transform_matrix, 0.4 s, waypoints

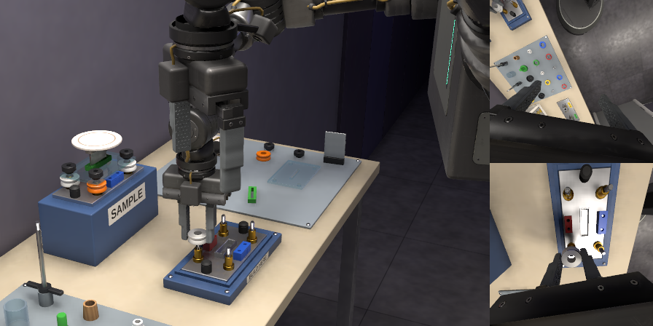R 515 -36 77, 0 0 -100, -100 10 0, 34. L 419 360 400, 0 0 -100, -61 79 0, 110. Camera 267 1093 728, 13 -90 -41, -99 -15 1
right matrix: -0.097 -0.995 -0.003 0.515 -0.995 0.097 0.003 -0.036 -0.003 0.004 -1.000 0.077; gripper: 0.034
left matrix: -0.791 -0.612 0.000 0.419 -0.612 0.791 -0.004 0.360 0.003 -0.004 -1.000 0.400; gripper: 0.110

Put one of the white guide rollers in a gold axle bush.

right matrix: -0.098 -0.995 -0.003 0.515 -0.995 0.098 0.003 -0.037 -0.003 0.003 -1.000 0.067; gripper: 0.025
left matrix: -0.791 -0.612 0.000 0.420 -0.612 0.791 -0.004 0.360 0.002 -0.003 -1.000 0.400
